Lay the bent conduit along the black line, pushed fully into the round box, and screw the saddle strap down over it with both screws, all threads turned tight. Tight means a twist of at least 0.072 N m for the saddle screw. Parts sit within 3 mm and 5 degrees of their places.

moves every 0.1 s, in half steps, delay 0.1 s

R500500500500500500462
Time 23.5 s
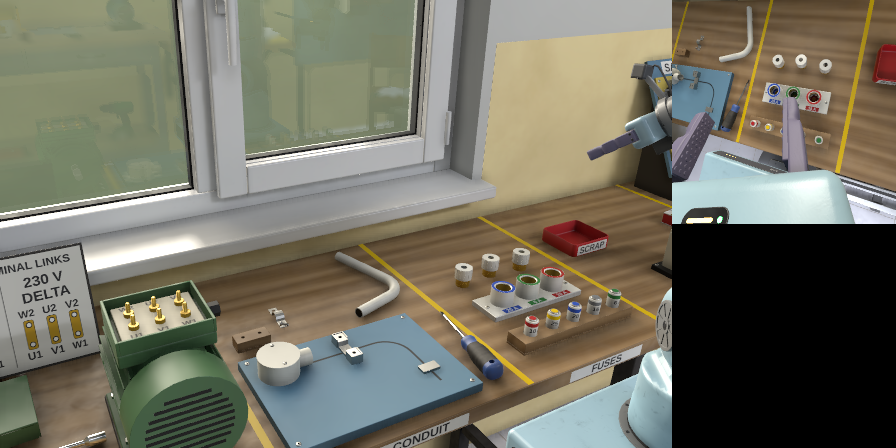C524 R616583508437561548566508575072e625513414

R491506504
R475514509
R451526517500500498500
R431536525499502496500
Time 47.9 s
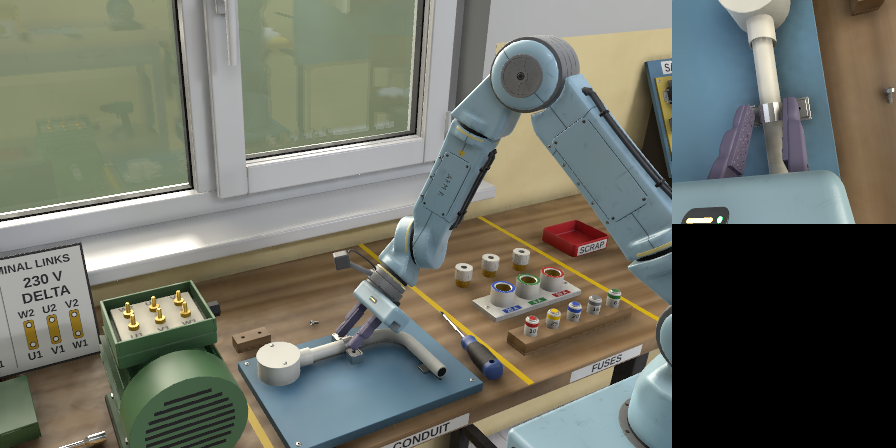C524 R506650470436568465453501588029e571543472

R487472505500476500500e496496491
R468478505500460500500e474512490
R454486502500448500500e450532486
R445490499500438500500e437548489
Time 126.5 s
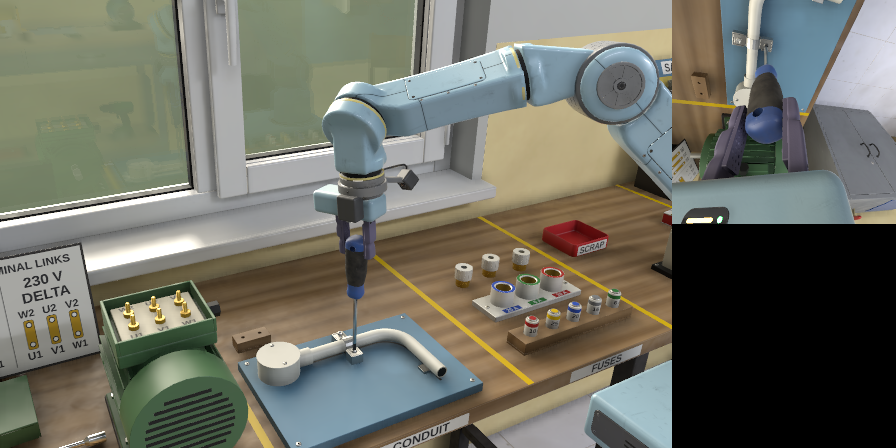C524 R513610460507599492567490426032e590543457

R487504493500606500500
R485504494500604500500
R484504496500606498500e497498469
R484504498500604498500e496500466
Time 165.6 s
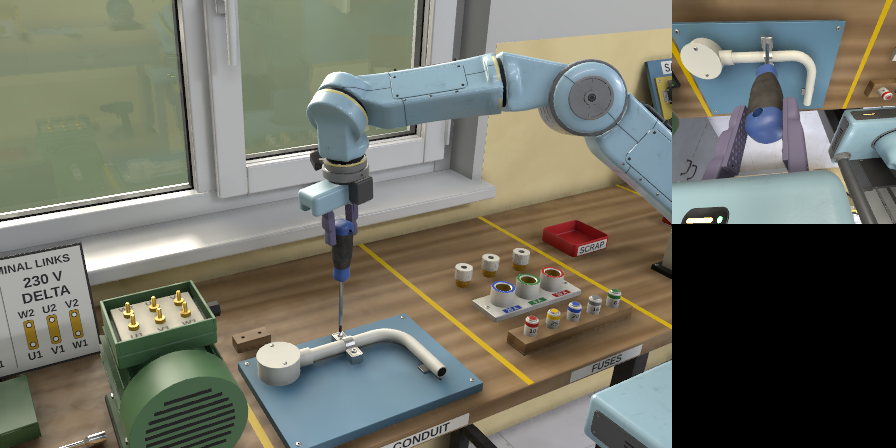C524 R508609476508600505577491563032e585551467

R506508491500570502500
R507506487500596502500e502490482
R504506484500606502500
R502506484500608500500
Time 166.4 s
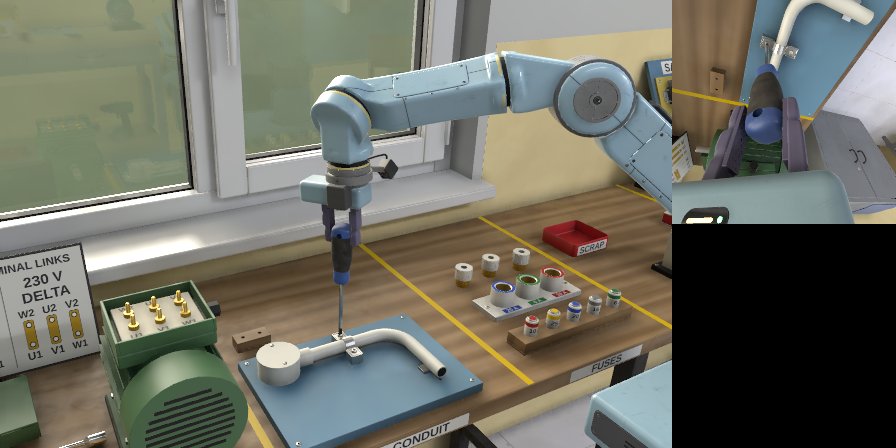C524 R509610470505600494576492436032e586548461

R488504491500604498500
R487504493500602498500
R487504495500602498500
R486504497500606498500
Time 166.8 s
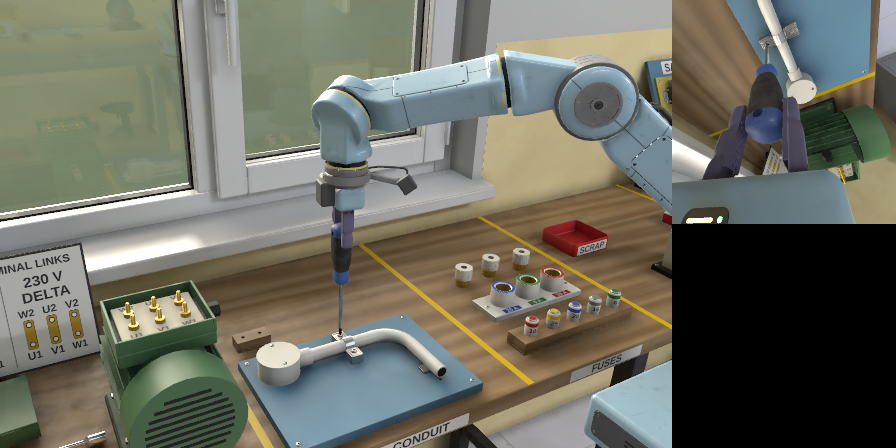C524 R506610469500600491510492401032e585548457

R485504501500610498500
R485504505500608500500
R486504507498608500500e489508469
R488504509499608498500
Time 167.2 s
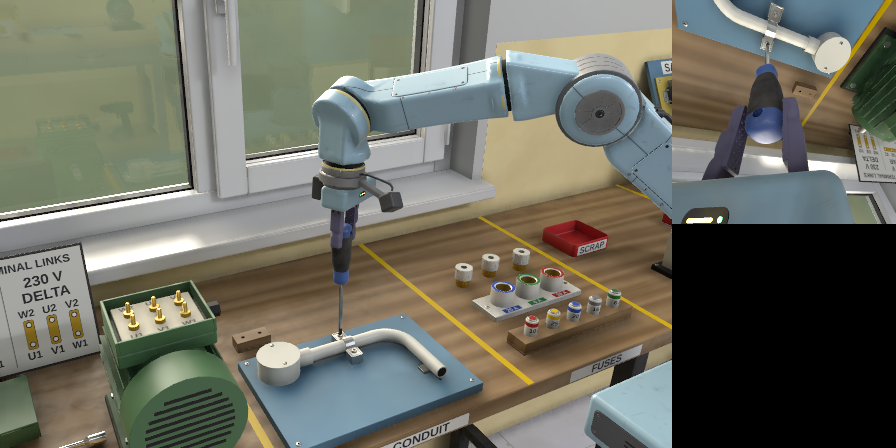C524 R502610470493600495428491431032e584548451

R489504510500608498500
R494504509500588500500
R499504506498558500500
R499504506498542500500
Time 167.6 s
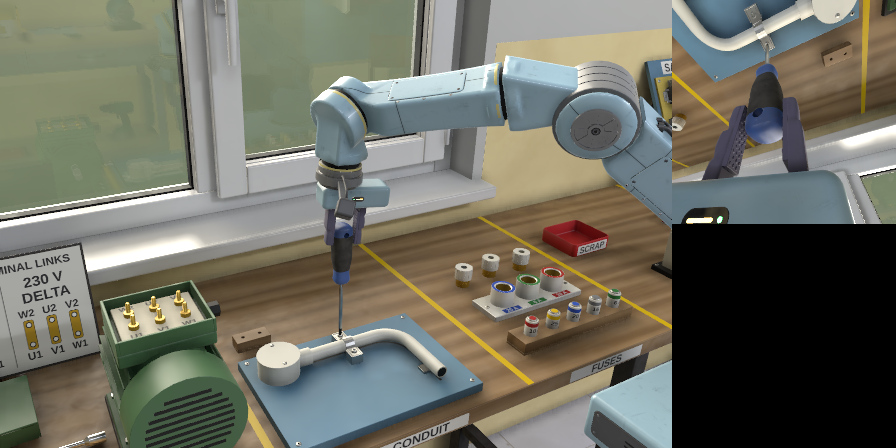C524 R501610472492600499403492477032e582550447

R499504504498538500500
R499504504500536500500
R499504504498536500500
R499504506498546500500
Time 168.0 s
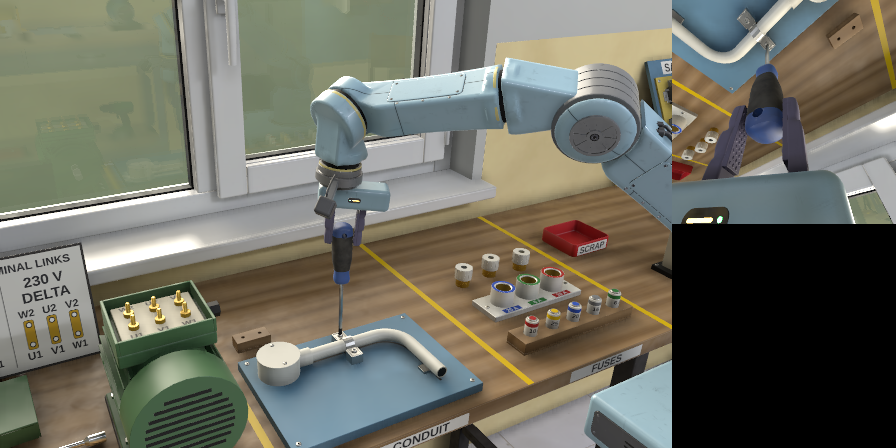C524 R501610473492600501401492508032e582551445

R500504508498574500500
R504504511500600500500
R507504512498612500500
R509506512498610500500
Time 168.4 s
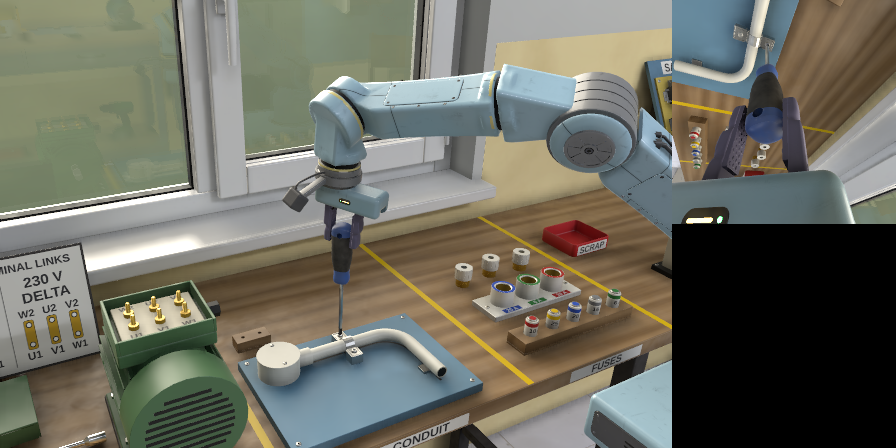C524 R502610476494600506425492565032e580553440

R506504508498582500500
R505504503500556500500
R506504501500544502500
R506504501500540502500
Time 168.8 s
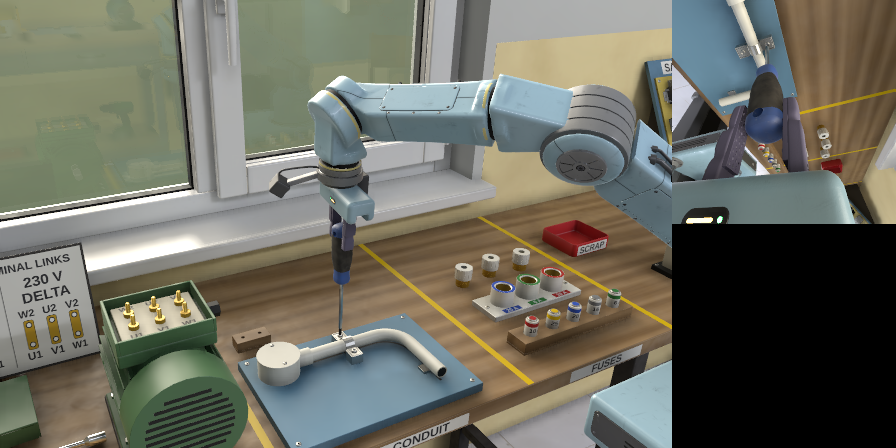C524 R504610477498600508467492594032e578555438

R504504501500540500500
R504504499500544500500
R508506500500572500500e488518479
R515506499498602501500e485524474
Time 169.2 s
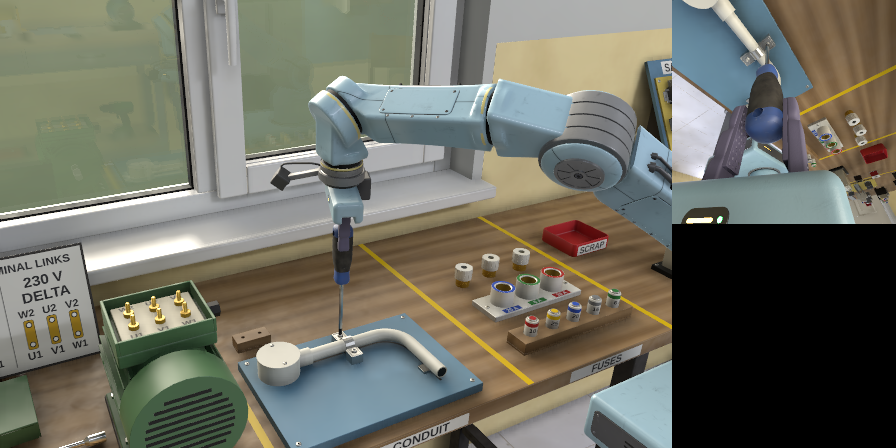C524 R505610478502600508513492599032e577558435

R515506495500616500500
R514506491500612500500
R508506492500580500500
R503506495500544500500
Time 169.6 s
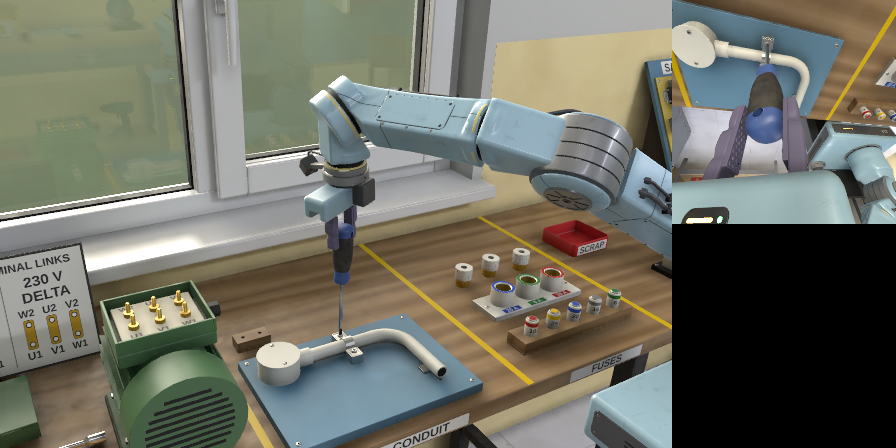C524 R508610477506600505569492572032e574562431

R501506496500526500500
R500506498500522500500
R501506496500522500500
R501504496500520500500e494512488
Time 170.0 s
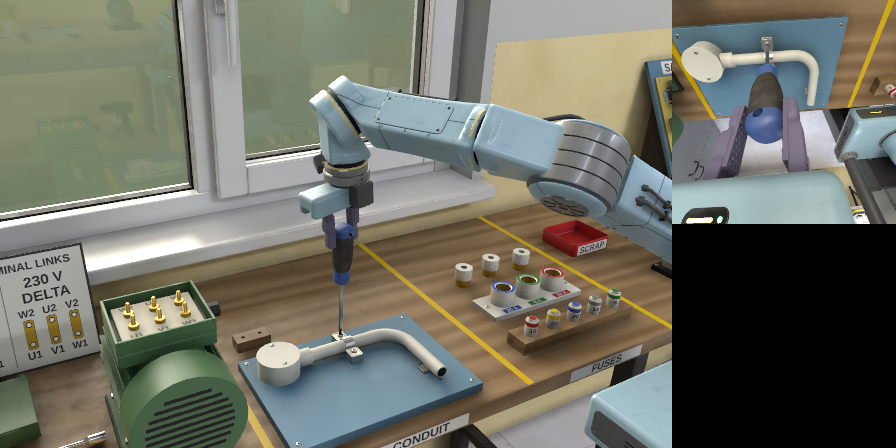C524 R508610476507600504581492558032e573563430

R500496498500514500500
R500488500500504500500
R500486502500486500500
R498490501500470502500
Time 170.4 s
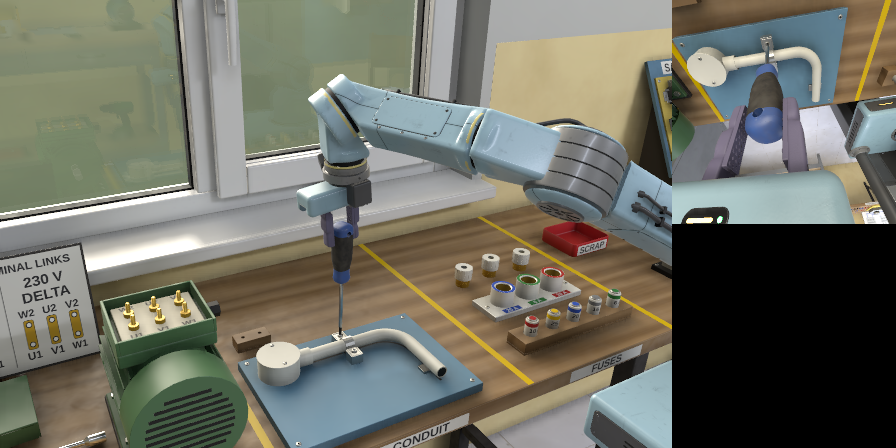C524 R508608476507600504580492560032e573564430

R495500503500462500500
R495498503502462500500
R495498503500464500500
R495500503500458500500
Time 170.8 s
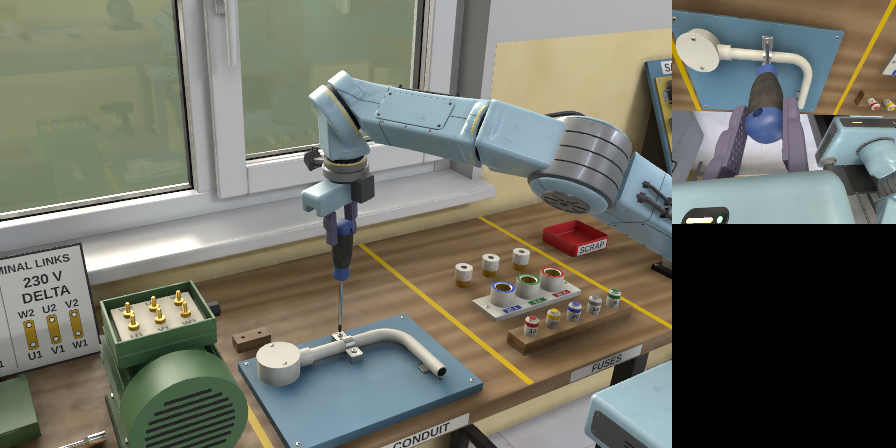C524 R507608476506600506562492578032e574562431

R490500506500432500500
R487498505500402500500
R485498503500390500500
R484500498500388500500
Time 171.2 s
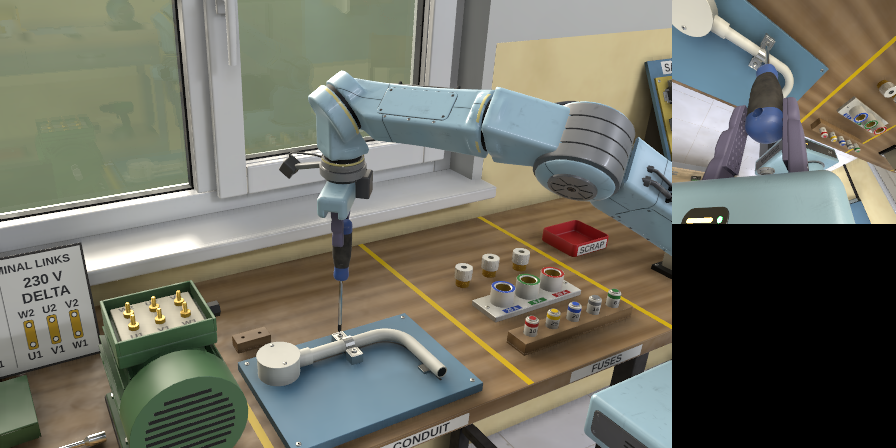C524 R505608478501600508501492600032e577558435

R485500494500388500500
R485498492500386500500
R488498489500386500500
R491500488500388500500
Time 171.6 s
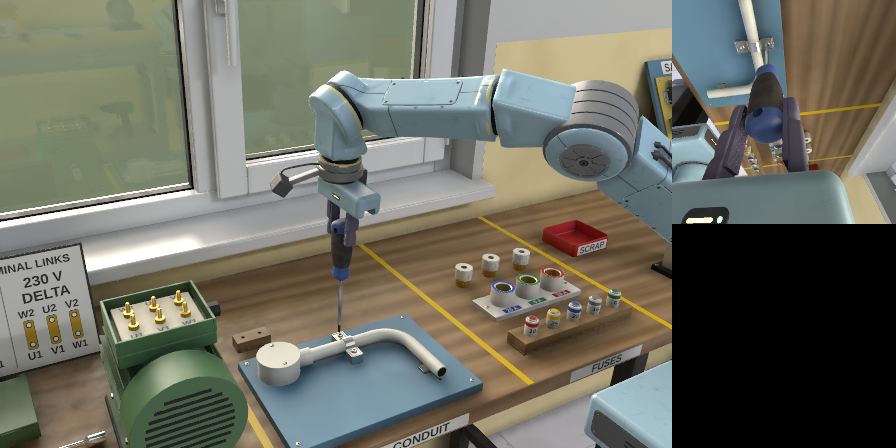C524 R501608475493600505419492558032e580553440

R495500485500390500500
R497500485500390498500
R502498484502392499500e508490520
R504500484500392500500e510490519
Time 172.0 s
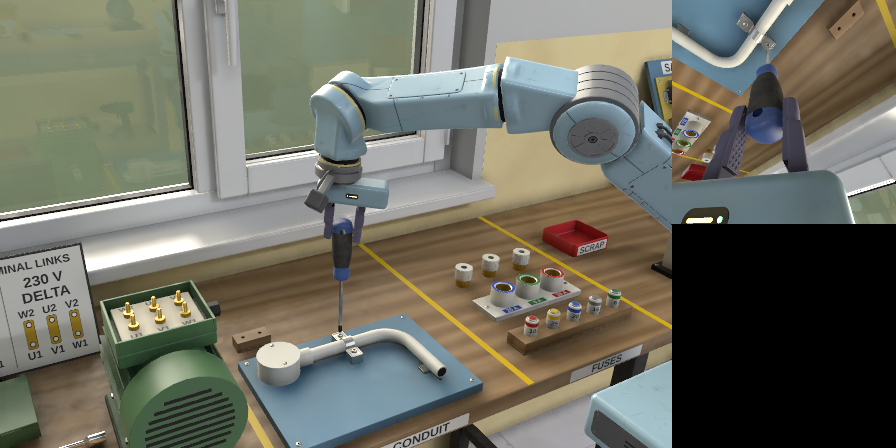C524 R501608472492600499402492480032e582550445

R508500485500392500500
R509500490500392500500
R511498490500392500500
R512498493502396500500
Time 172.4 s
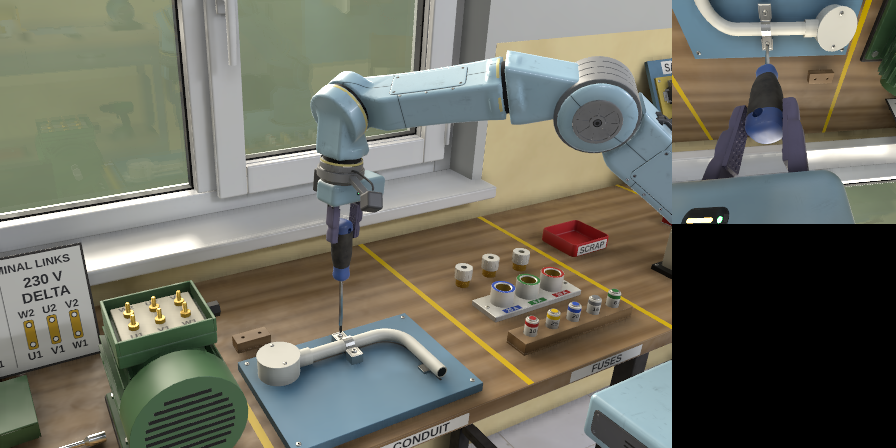C524 R503608469495600493447491415032e584548451

R513500495502396500500
R515500497500398500500
R516500500500396500500
R516500504500396500500
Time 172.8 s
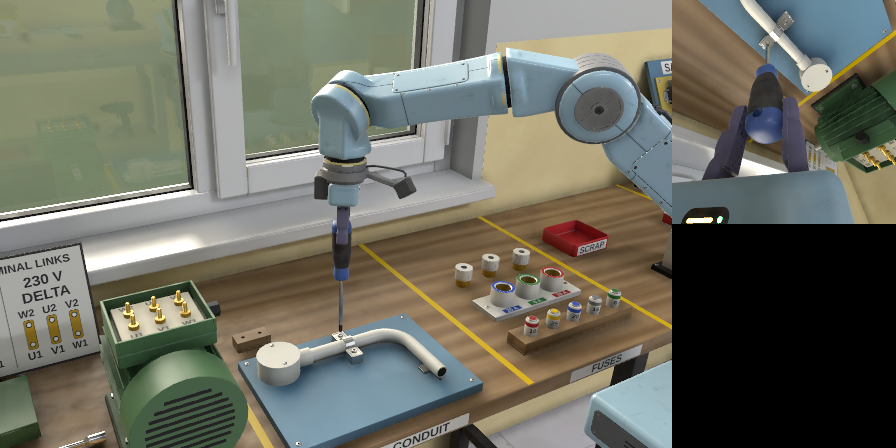C524 R506608469500600491513491401032e585548456

R513500505500398500500
R510500511502398500500
R510500511502396500500
R509500512500396500500
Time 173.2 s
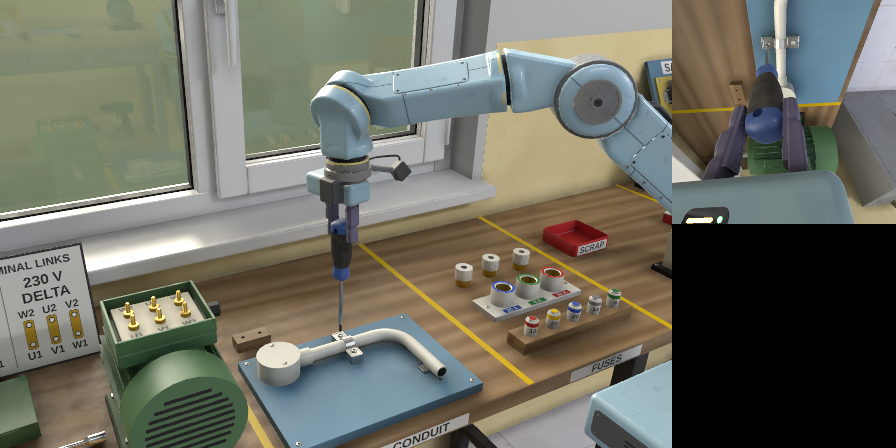C524 R509608471507600495584492447032e586548461

R507500514500396500500
R503500515500398500500
R499500514500398500500
R496500516500396500500
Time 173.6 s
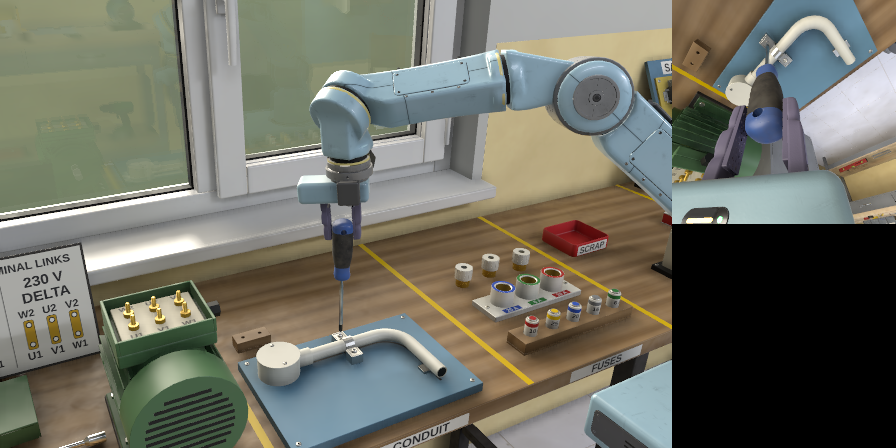C524 R509608474508600501598492520032e586549465

R495498513502394500500
R494498509502410500500
R495500505500456500500
R498500501498488500500
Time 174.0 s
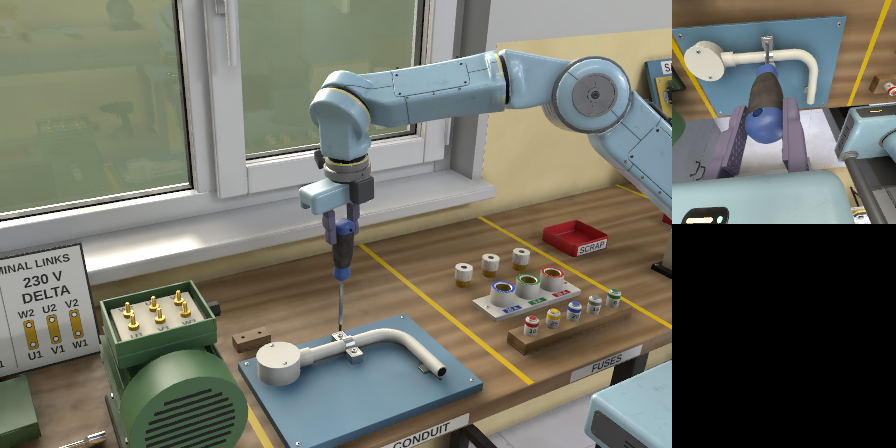C524 R508608476506600505575492565032e586550467

R500500500
R500500500500500500500
R500504500
R502514499500502500500
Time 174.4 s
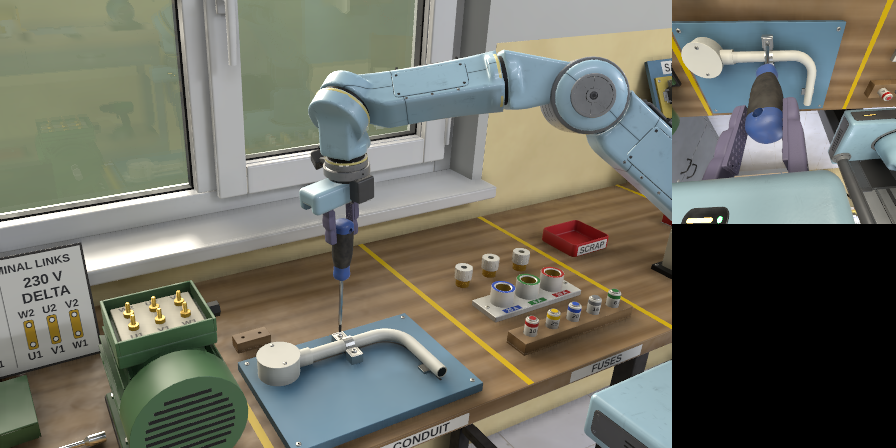C524 R508609476507600505575492565032e586550467

R503516497500518500500
R503508495500550500500
R504506491498574500500
R505506489498584500500e498498481
